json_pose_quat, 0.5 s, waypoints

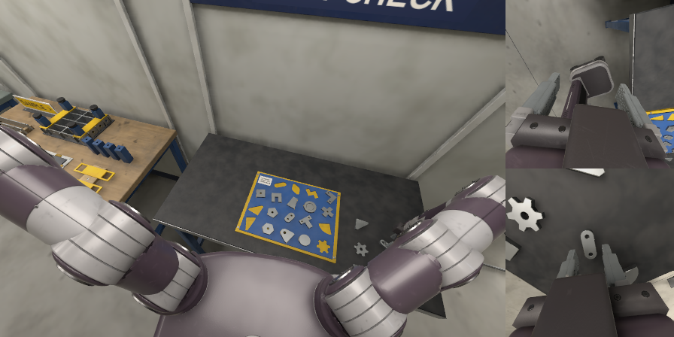R 327 -519 53, 1 0 -100, 80 -60 1, 40. L 168 459 196, 0 0 -100, 84 -54 0, 94. Base. Camera 14 8 875, 59 8 -80, 13 -99 0
{"right": {"position": [0.327, -0.519, 0.053], "rotation": [0.001, 0.894, 0.448, 0.006], "gripper": 0.040}, "left": {"position": [0.168, 0.459, 0.196], "rotation": [0.002, -0.878, -0.479, 0.000], "gripper": 0.094}, "base": [0.000, 0.000, 0.000]}

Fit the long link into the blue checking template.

{"right": {"position": [0.326, -0.520, 0.019], "rotation": [0.004, 0.896, 0.444, 0.003]}, "left": {"position": [0.168, 0.460, 0.195], "rotation": [0.001, -0.878, -0.479, 0.000]}}
